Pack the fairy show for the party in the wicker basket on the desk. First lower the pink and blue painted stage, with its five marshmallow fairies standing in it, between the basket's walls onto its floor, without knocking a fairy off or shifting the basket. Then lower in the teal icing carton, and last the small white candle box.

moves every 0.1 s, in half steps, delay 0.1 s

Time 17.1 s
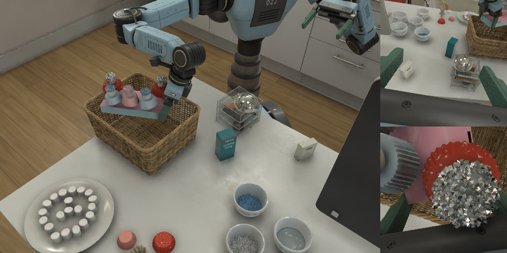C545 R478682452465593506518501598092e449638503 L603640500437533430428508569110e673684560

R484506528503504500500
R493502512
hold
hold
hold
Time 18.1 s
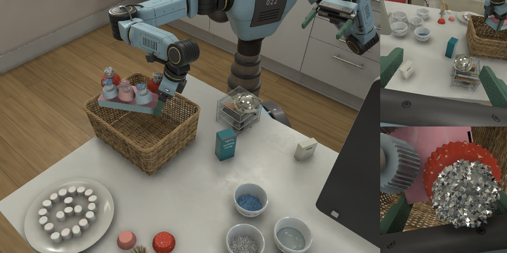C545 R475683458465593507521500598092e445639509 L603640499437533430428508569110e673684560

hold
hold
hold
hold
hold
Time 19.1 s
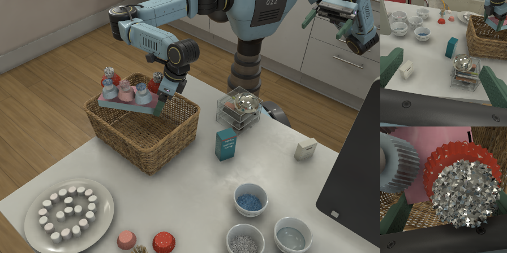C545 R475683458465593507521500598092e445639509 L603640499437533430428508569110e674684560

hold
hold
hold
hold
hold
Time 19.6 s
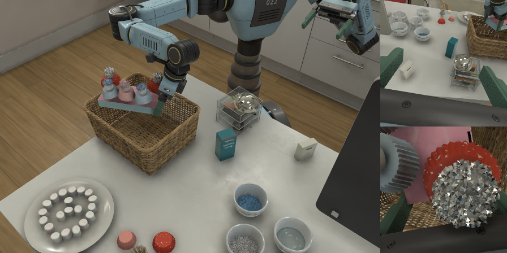C545 R475683458465593507521500598092e445639509 L603640499437533430428508569110e674684560

hold
hold
hold
hold
hold
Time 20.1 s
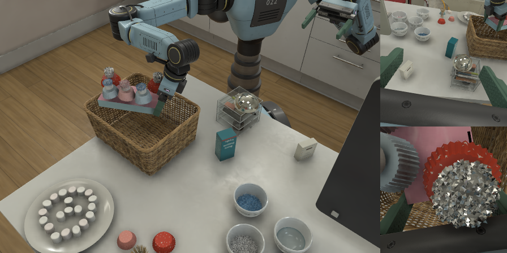C545 R475683458465593507521500598092e445639509 L603640499437533430428508569110e673684560

hold
hold
hold
hold
hold
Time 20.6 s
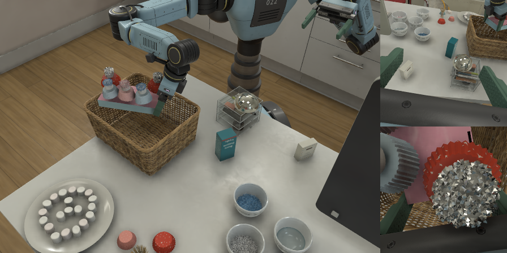C545 R475683458465593507521500598092e445639509 L603640499437533430428508569110e673684560

hold
hold
hold
hold
hold
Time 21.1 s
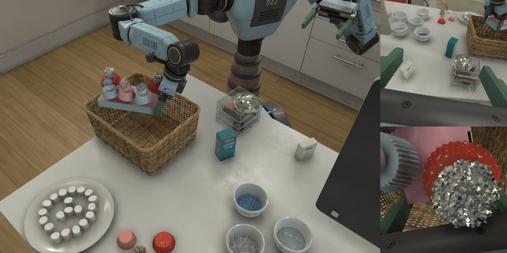C545 R475683458465593507521500598092e445639509 L603640499437533430428508569110e673684560

hold
hold
hold
R500508500
R499518502
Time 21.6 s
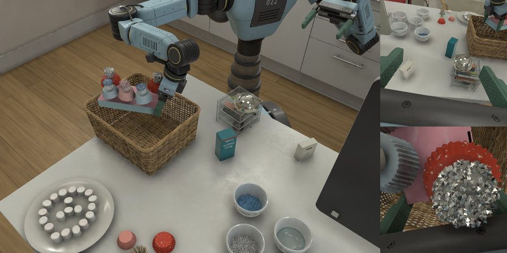C545 R476683458465593507521500598092e445639509 L603640499437533430428508569110e673684560

R498534503
R498550503
R498562503
R499568502
R499570502
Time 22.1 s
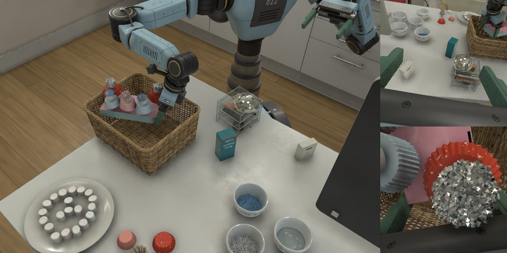C545 R475696458465593507521500598092e444640510 L603640499437533430428508569110e674684560

R500570500
R500568500
R498562499
R497552500
R500540500
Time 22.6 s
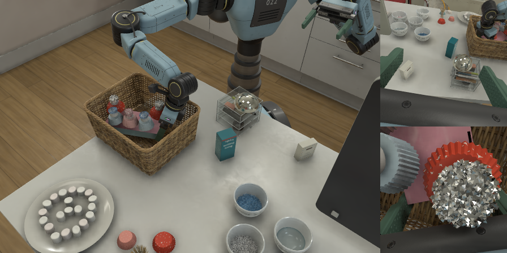C545 R475714459465593507521500598092e445644509 L603640499437533430428508569110e673684560

R501532498
R500530500
R500524500
R500516500
R500510500
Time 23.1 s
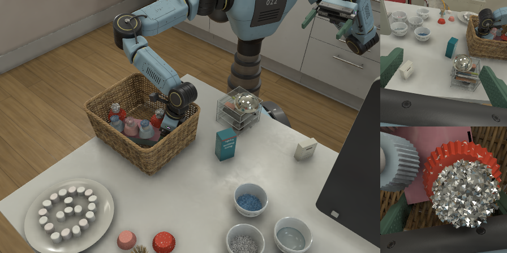C545 R475722458465593507521500598092e447646507 L603640499437533430428508569110e673684560

R500508500
R500506500
R500504500500498500518
hold
R500502500
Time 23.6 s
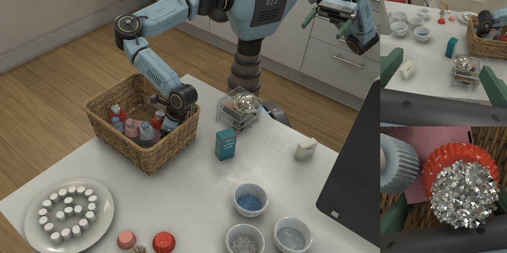C545 R475724459465593508520500598103e447647507 L603640500437533430428508569110e674684560

hold
hold
hold
hold
hold
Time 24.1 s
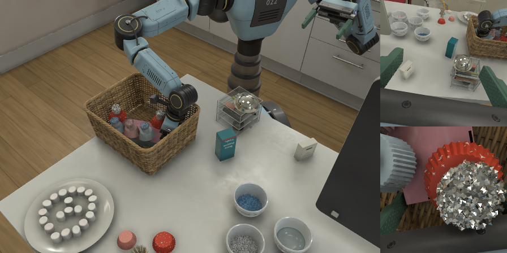C545 R475724459465593507520500598110e447647507 L603640499437533430428508569110e674684560

hold
hold
hold
hold
hold
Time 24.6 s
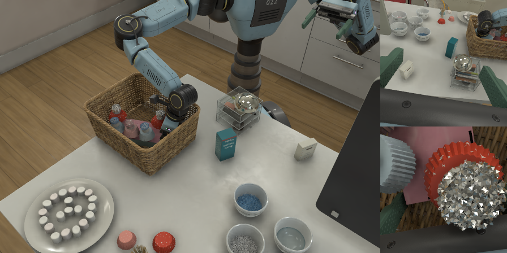C545 R475724459465593507520500598110e447647507 L603640499437533430428508569110e673684560

hold
hold
hold
hold
hold
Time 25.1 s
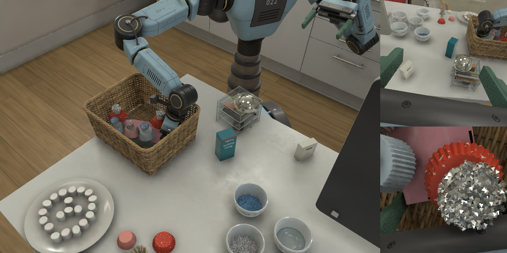C545 R475724459465593507520500598110e447647507 L603640499437533430428508569110e673684560

hold
hold
hold
hold
hold
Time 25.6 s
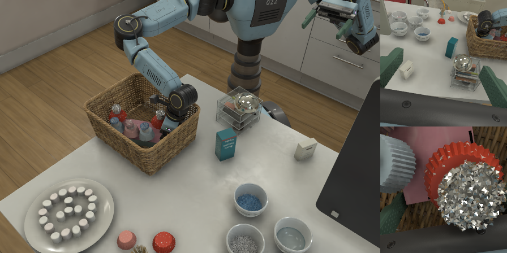C545 R475724459465593507520500598110e447647507 L603640499437533430428508569110e673684560

hold
hold
hold
hold
hold
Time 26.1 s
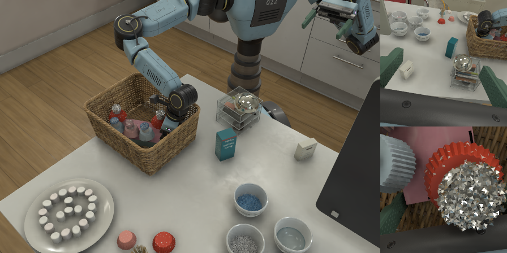C545 R475724459465593507520500598110e447647507 L603640499437533430428508569110e673684560

hold
hold
hold
hold
hold
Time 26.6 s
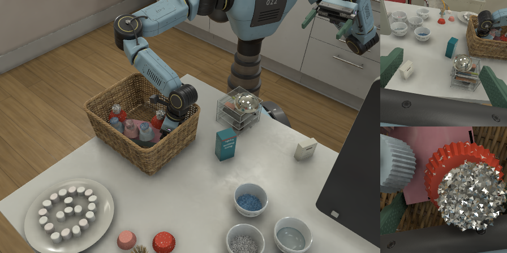C545 R475724459465593507520500598110e447647507 L603640499437533430428508569110e673684560

hold
hold
hold
hold
hold
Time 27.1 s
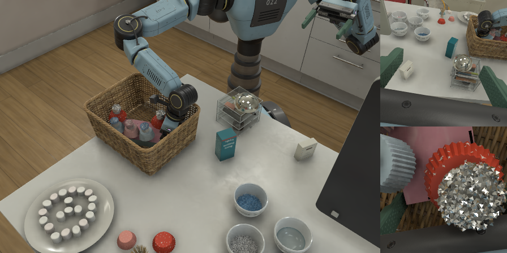C545 R475724459465593507520500598110e447647507 L603640499437533430428508569110e673684560

hold
hold
hold
hold
hold
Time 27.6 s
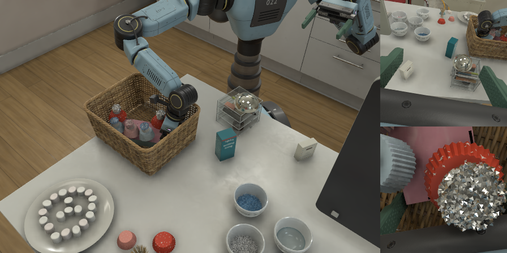C545 R475724459465593507520500598110e447647507 L603640500437533430428508569110e673684560

hold
hold
hold
hold
hold
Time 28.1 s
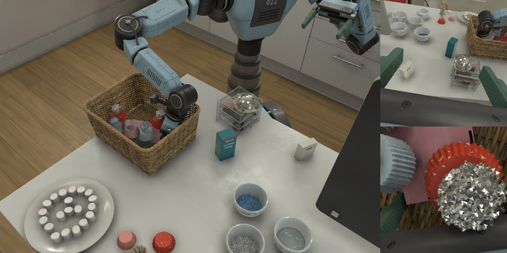C545 R475724459465593507520500598110e447647507 L603640500437533430428508569110e673684560

hold
hold
hold
R502490501
R503478502
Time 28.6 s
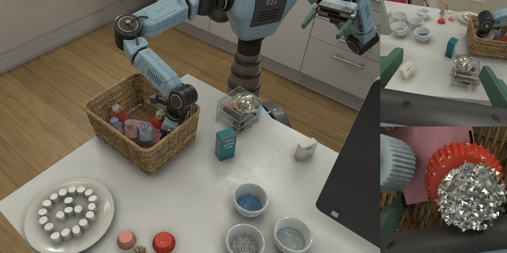C545 R475724459465593507520500598110e447647507 L603640499437533430428508569110e673684560

R504462505
R505448506
R508434503
R510424500500502500500
R512412501
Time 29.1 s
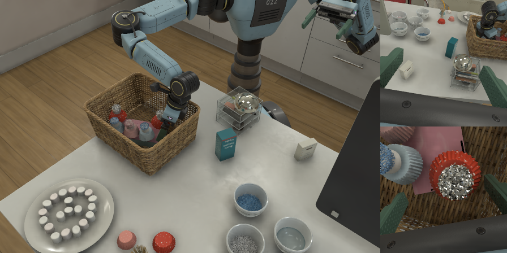C545 R476710459465593507520500598110e445644509 L603640500437533430428508569110e673684560

R510404500500500500500e498478499
R512406497500492500500e502480494
R514416495502486501500e505484491
R514436495500482503500e509490489
R515454494500478503500e509492489
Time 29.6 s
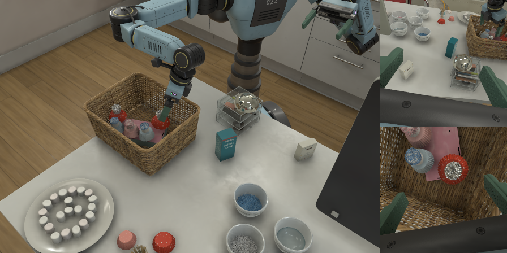C545 R480686459464593504514501599110e445639508 L603640499437533430428508569110e673684560

R519466492500472503500e511494489
R526470490501466506496e514494485
R531476486498456509500e514492485
R534482483494448511496
R535488484494448511500
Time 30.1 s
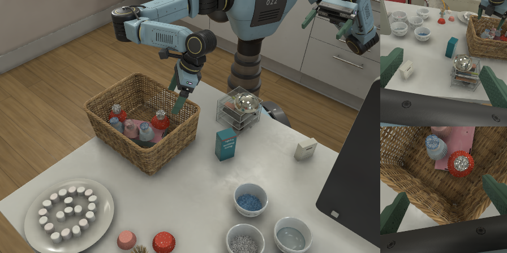C545 R486678456460591491480501598102e448637505 L603640499437533430428508569110e674684560

R534492486495454509496
R528496486495464506500
R520498490496474505496
R516500492496474505500
R517500491498468506496
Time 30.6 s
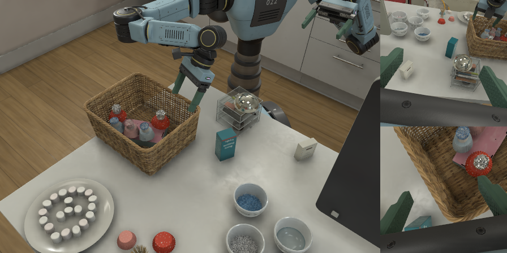C545 R494676453460587472447503585094e450637503 L603640500437533430428508569110e673684560

R524502488497456508500
R531504486495448509496
R537508485494444508500
R542510485495442506496
R547514486498442503500
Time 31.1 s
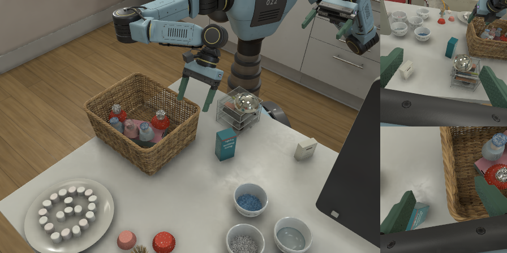C545 R502677449471583453415501553082e449638504 L603640499437533430428508569110e673684560

R551518484499440502496
R554522483500440500500
R557524486500442500496
R554526489500446500500
R549524490500452500500
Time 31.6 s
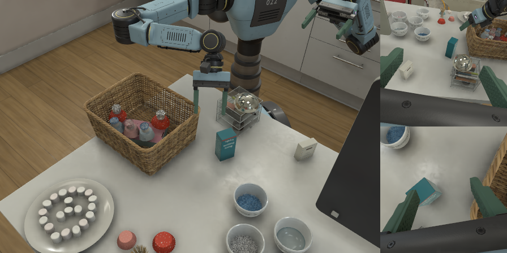C545 R516683445499583444400499500074e448639505 L603640500437533430428508569110e674684560

R537520491500462500500
R531516493500470500500
R526514495500470500500
R526514495498470499500
R521512496498476499500e498496499
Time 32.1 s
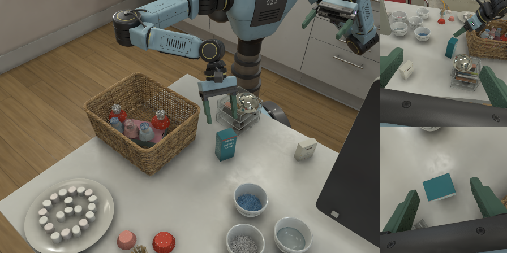C545 R526688444518583447406499467074e448641505 L603640499437533430428508569110e673684560

R514508498500484500500
R506502499500492500500
hold
hold
hold
R500508500503500500496
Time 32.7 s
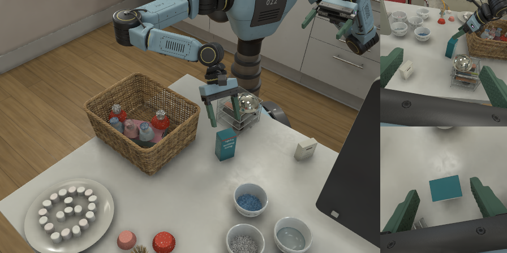C545 R528689443524583449410499457074e448640505 L603640499437533430428508569110e673684560

R499518502504500501500
R499528502505500504500
R500536500505500504500
R501546498506500502500
R502550497508502503500
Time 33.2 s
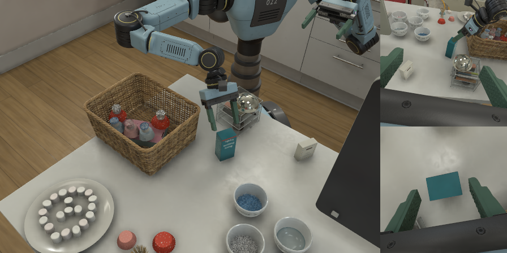C545 R528695443522585452410499457070e449642504 L603640500437533430428508569110e674684560

R505546491
R507536485502500501496
R505528486
R505520491500500500496
R502510494500500500496
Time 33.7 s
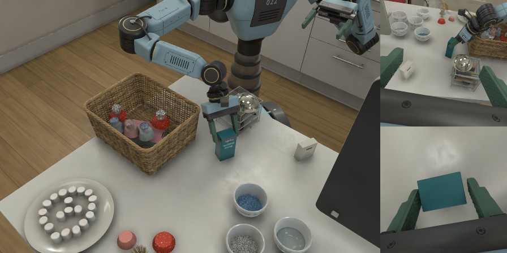C545 R529706441521587455409500458066e453645500 L603640499437533430428508569110e674684560

hold
R500500500
hold
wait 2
R500500500500500500497
R500500500500500500496
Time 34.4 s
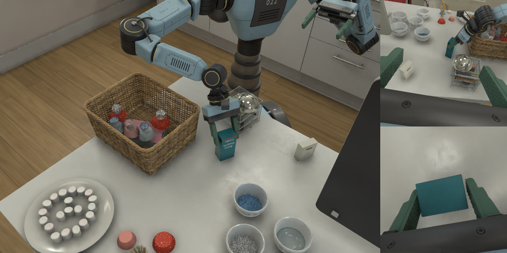C545 R530707440521587455409500458062e453645499 L603640499437533430428508569110e674684560

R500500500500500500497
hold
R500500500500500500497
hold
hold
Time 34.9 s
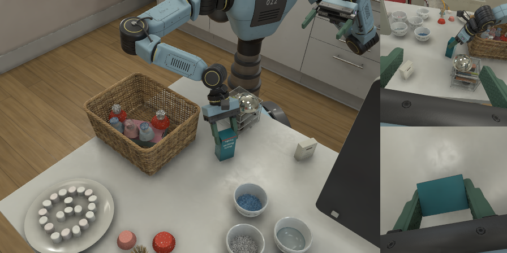C545 R530707440521587455409500458054e453645499 L603640499437533430428508569110e674684560

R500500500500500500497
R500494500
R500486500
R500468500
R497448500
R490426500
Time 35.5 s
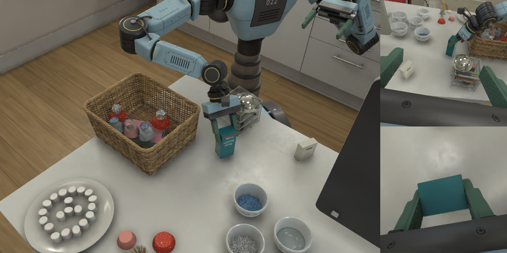C545 R530703440521587455409500458053e453644500 L603640499437533430428508569110e674684560

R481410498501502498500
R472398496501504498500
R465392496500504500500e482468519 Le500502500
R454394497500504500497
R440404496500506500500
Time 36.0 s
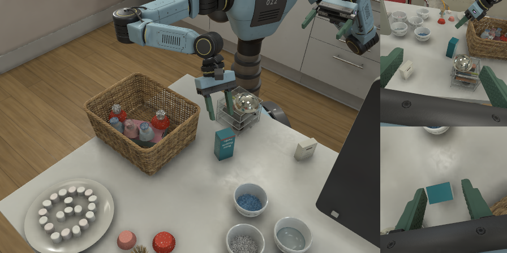C545 R523676439520587454408500460051e449638504 L603640499437533430428508569110e673684560

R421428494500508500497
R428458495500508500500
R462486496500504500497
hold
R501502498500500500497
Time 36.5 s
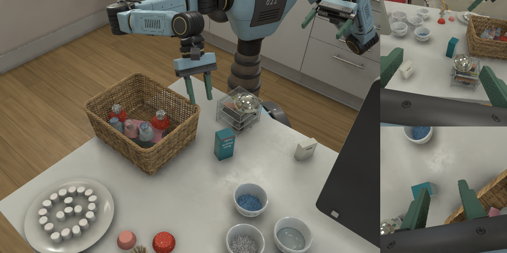C545 R508663438518587453407500464042e443636511 L603640500437533430428508569110e673684560

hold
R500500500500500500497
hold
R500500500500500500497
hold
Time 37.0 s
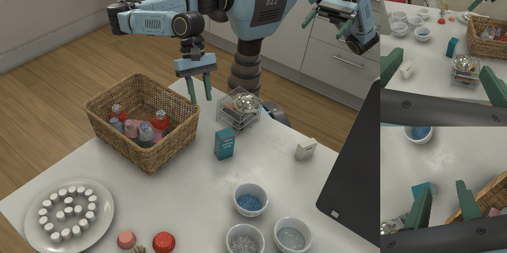C545 R508663438518587453407500464033e444636511 L603640499437533430428508569110e673684560

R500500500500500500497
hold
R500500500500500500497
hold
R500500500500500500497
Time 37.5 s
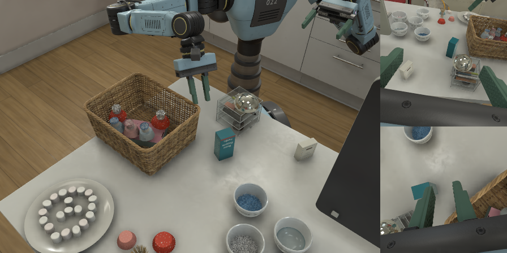C545 R508663438518587453407500464027e444636511 L603640499437533430428508569110e673684560

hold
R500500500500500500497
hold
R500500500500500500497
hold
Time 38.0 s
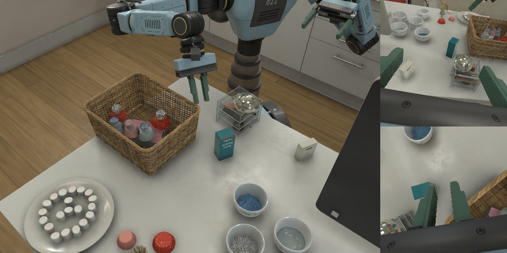C545 R508663438518587453407500464018e443636511 L603640499437533430428508569110e673684560

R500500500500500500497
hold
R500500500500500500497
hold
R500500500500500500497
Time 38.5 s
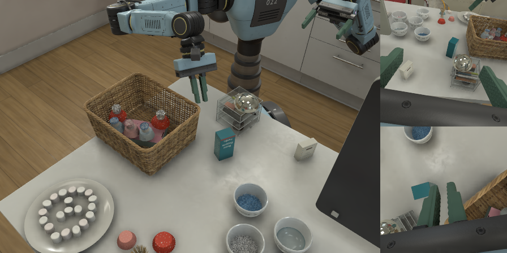C545 R508663438518587453407500464012e443636511 L603640499437533430428508569110e673684560

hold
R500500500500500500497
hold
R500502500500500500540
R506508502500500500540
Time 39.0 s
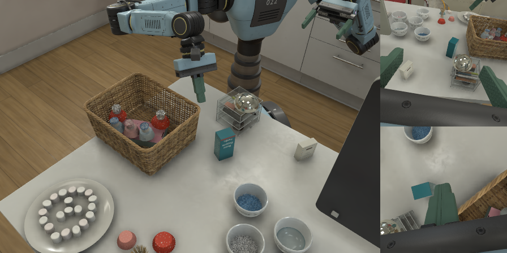C545 R508663438518587453407500464000e443636511 L603640499437533430428508569110e673684560

R512518504502500501540
R524536506503498502540
R532552507504496501533
R540564511504496501500
R543572513506496502500
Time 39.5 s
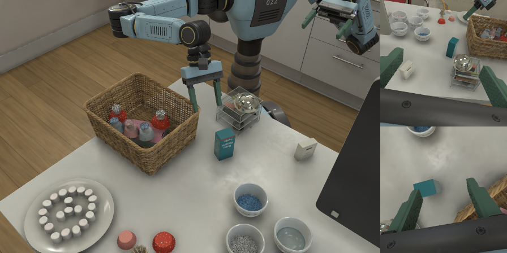C545 R514672440518588456407500463069e445636509 L603640499437533430428508569110e673684560

R546576513505494504500
R547576511505494504500
R541574512506496502500
R534570511
R521566506502498501500
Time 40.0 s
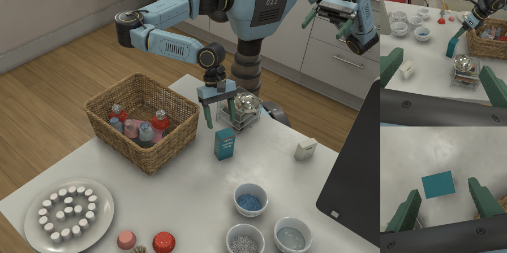C545 R525692443518590461409500459069e450640502 L603640499437533430428508569110e673684560

R508556499
R505546491e510508490
R505540486500500500497e511506489
R505530486e510506490
R502522491500500500497e508506493
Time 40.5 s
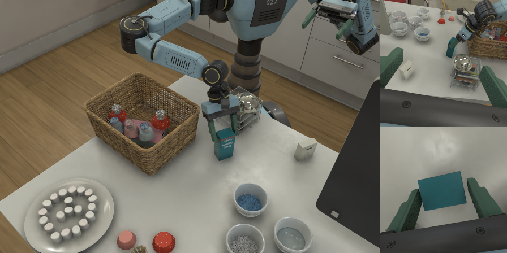C545 R528706442517591462409500458066e454644499 L603640499437533430428508569110e673684560

R502510497
hold
hold
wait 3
R498500499500500500497
hold
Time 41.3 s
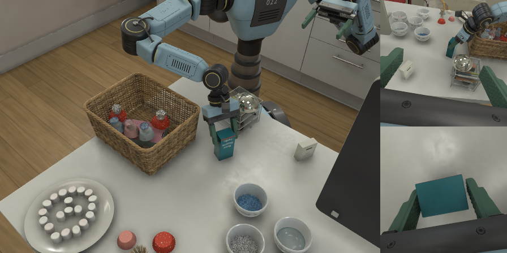C545 R529708441517591462409500458063e455645498 L603640499437533430428508569110e673684560

R500500500500500500497
hold
R500500500500500500497
hold
R500500500500500500497
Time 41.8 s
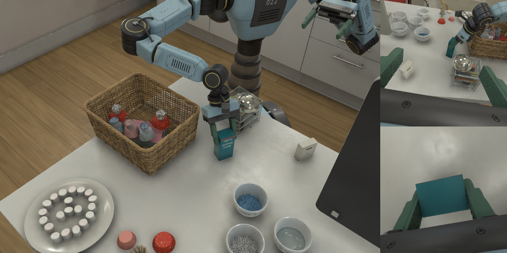C545 R528708441517591462409500458054e455645498 L603640500437533430428508569110e673684560

hold
R500498500
R500490500500500500497
R500476500
R498456499
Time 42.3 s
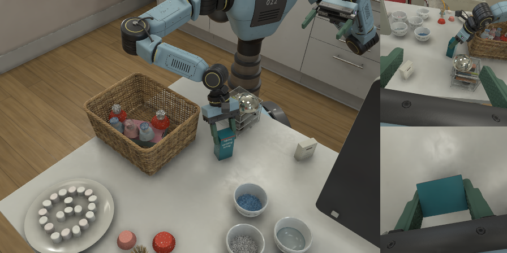C545 R528707441518591462409500458052e454644498 L603640499437533430428508569110e673684560

R496436499
R486416499500502500500
R476402499500504500500
R468394498500504500500
R462392496501504498500
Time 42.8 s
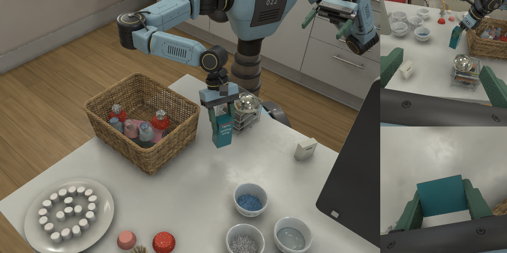C545 R525689441517591461409500460051e452640501 L603640499437533430428508569110e673684560

R446400494500504500500
R429416493500506500500
R411440491500510500500
R396462490500512500500
R387484488500514500500
